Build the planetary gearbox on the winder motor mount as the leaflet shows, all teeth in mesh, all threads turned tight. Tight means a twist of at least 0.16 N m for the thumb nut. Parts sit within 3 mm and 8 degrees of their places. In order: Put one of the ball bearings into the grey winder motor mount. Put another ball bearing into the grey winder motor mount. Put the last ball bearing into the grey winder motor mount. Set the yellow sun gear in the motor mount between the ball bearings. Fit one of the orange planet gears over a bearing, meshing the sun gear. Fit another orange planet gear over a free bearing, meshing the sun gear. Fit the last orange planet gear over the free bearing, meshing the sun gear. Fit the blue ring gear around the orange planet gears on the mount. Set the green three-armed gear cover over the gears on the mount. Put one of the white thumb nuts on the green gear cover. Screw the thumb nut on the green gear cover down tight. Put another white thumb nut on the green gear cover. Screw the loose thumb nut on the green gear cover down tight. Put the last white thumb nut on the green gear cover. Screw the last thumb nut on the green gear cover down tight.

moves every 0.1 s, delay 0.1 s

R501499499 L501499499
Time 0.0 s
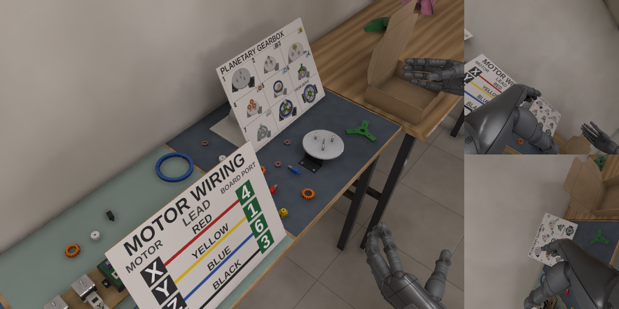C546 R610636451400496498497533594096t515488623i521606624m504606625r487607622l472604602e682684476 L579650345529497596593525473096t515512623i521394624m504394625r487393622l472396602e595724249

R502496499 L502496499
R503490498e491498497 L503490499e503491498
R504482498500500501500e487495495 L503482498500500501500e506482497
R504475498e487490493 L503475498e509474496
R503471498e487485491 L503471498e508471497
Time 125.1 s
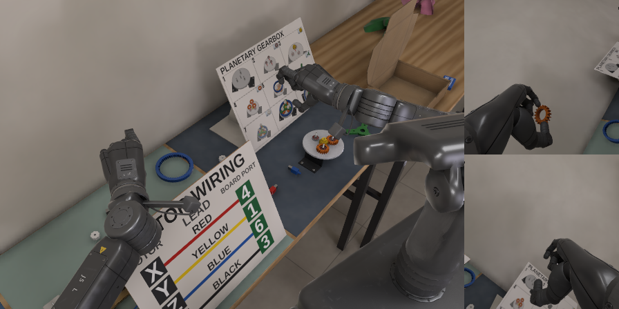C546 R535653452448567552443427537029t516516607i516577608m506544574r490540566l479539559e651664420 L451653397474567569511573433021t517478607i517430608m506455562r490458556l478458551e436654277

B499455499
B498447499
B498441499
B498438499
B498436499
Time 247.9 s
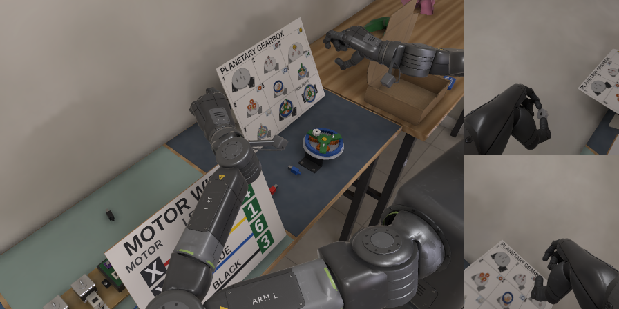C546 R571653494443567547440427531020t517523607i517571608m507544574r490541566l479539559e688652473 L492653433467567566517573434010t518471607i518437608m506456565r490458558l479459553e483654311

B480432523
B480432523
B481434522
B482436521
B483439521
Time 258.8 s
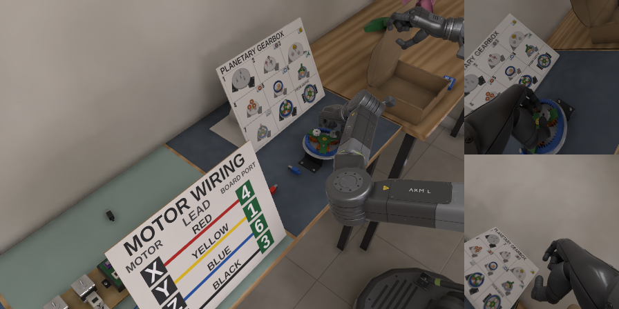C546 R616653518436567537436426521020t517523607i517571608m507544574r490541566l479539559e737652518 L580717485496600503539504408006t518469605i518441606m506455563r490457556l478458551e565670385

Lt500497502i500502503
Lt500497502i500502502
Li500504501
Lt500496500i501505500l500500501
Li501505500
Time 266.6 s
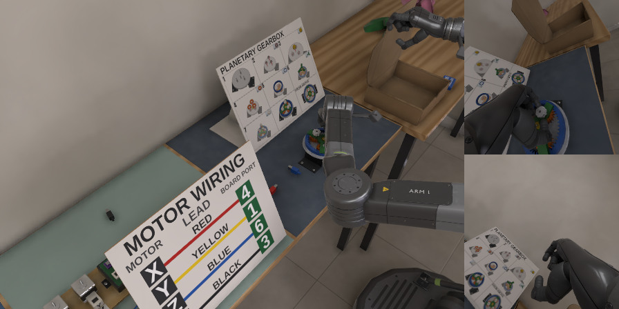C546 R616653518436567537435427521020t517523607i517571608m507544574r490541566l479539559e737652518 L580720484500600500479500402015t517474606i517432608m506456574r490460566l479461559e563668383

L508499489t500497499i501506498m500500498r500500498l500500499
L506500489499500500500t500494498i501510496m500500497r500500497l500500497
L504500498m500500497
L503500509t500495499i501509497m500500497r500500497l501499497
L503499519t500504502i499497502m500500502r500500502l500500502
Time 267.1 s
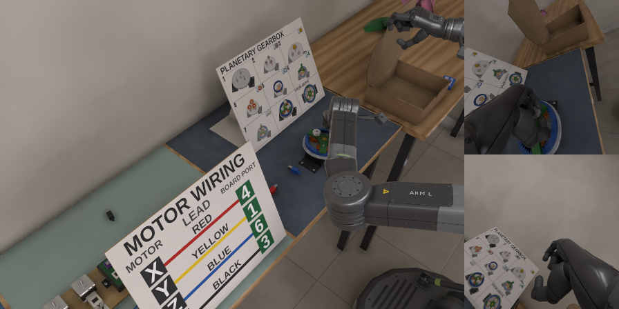C546 R616653518435567537436426521020t517523607i517571608m507544574r490541566l479539559e737652518 L583720482500600499479500402006t517468604i518438605m507457571r490460563l479461557e562669381

L504499520i499494503m500500502r500500502l500500503
L501499510r500499503
L496499499t500502500m500500502r500500502
L490499494t499500500
L487499495t498500500
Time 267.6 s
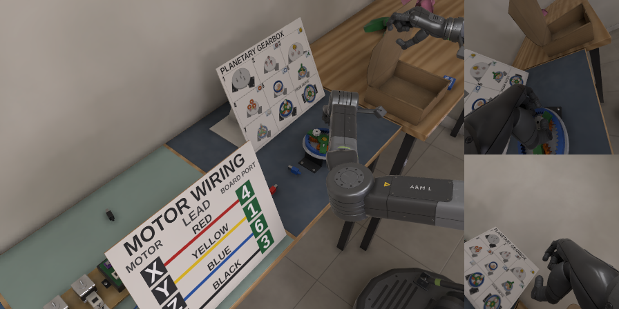C546 R616653518436567537436426521020t517523607i517571608m507544574r490541566l479539559e737652518 L584720487500600499479499402014t519473606i517433608m507457573r490460566l479461559e565669387

L486499499
L486500503t496500500
L489500508t495499499
L493500509t495498499
L495499501t496496498
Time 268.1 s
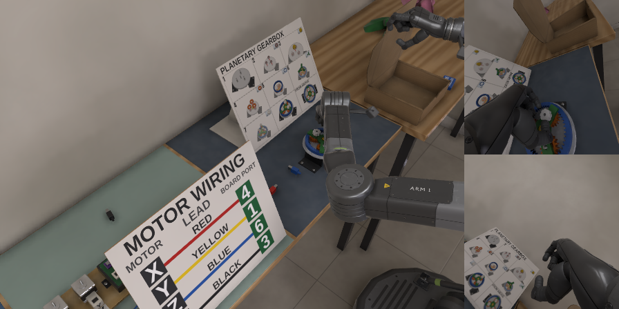C546 R615653517436567537435426521020t517523607i517571608m507544574r490541566l479539559e737652518 L578720487500600499480499402016t517476608i517433608m507457574r490460566l479461559e565669387

L497499490t498496498
L496499479t500497498
L496499477t502500500e492498479
L500499486e495497489
L505499498t502501501
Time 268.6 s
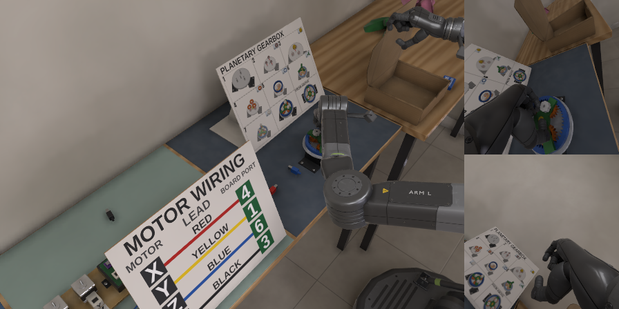C546 R616653518436567537436427521020t517523607i517571608m507544574r490541566l479539559e737652518 L576719482500600500479500402014t516472606i517430609m507457574r490460566l479461559e563669382

L510500503
L513500502i501505498
L514499497
L513499493i501505498
L510500489
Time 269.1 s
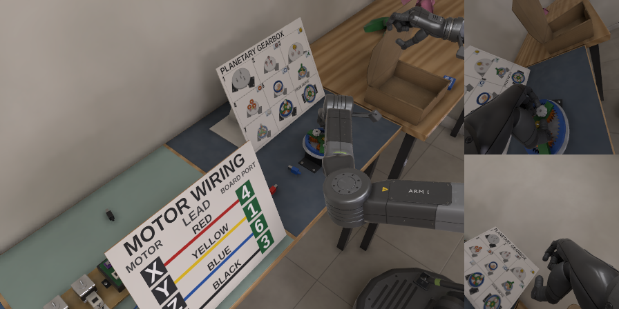C546 R616653518436567537436427521020t517523607i517571608m507544574r490541566l479539559e737652518 L580719483500600500480500402015t517473607i517430608m507457574r490460566l479461559e563668382

L506501489i501506498
L504501497i501507498
L503500510i501507498
L504500519
L504499521i500500499
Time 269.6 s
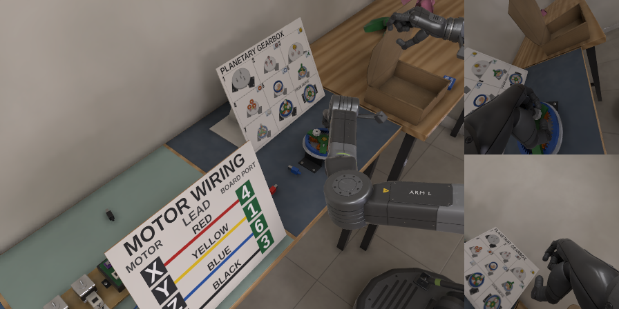C546 R616653517436567537435427521020t517523607i517571608m507544574r490541566l479539559e737652518 L583720483500600499479499402012t517473607i518436607m507457574r490460566l479461559e563669382

L501499510i499497501
L496498499i499496501
L490498494
L487499496
L486499500t498499499
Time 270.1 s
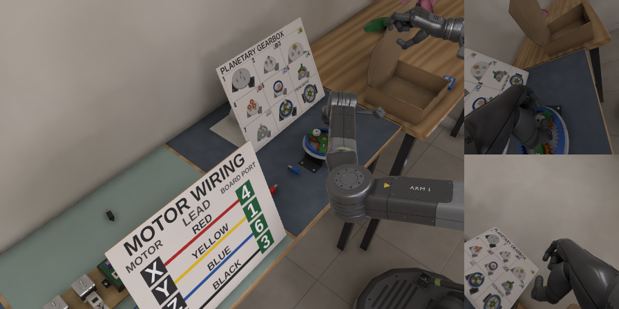C546 R616653518436567537436426521020t517523607i517571608m507544574r490541566l479539559e737652518 L583720486500600499479499402014t520474607i517433607m507457574r490460566l479461559e564669386

L486499504t496498499
L489499508t495498498
L493499509t495497498
L496499501
L497499490t498496497
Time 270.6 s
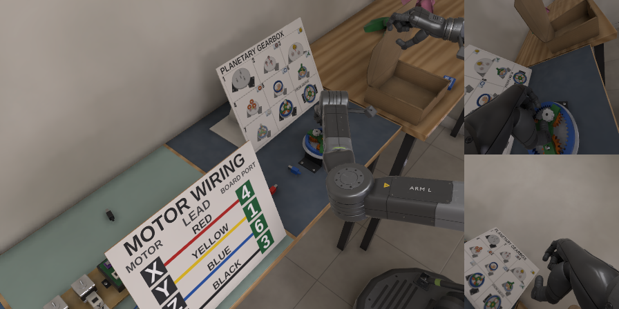C546 R615653517436567537435427521020t517523607i517571608m507544574r490541566l479539559e737652518 L578720488500600499480499402015t515475607i517433607m507457574r490460566l479461559e565669387

L497499480t500497498
L496499477t502500500e492497479
L500498486t502501501
L504499497
L510500503t501501501i501505499
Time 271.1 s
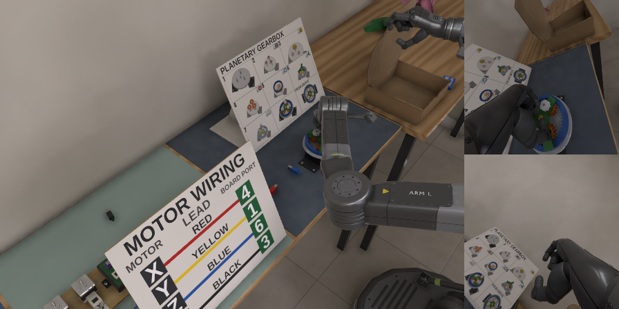C546 R616653518436567537436426521020t517523607i517571608m507544574r490541566l479539559e737652518 L577719482500600500480500402015t516472606i517429609m507457574r490460566l479461559e562668381

L513500502
L515500498i501505499
L513500493
L510500489i501505499
L506500488i501506498
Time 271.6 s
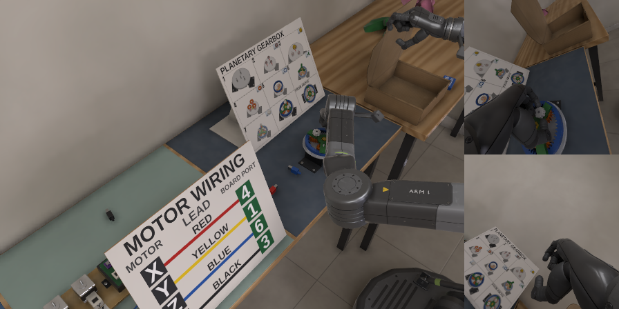C546 R616653518436567537436427521020t517523607i517571608m507544574r490541566l479539559e737652518 L582719483500600500479500402015t517473606i517430609m507457574r490460566l479461559e563668382

L504501498
L503500510i500506497
L504500519i500504498
L504499520i500499500
L501499511i499497501
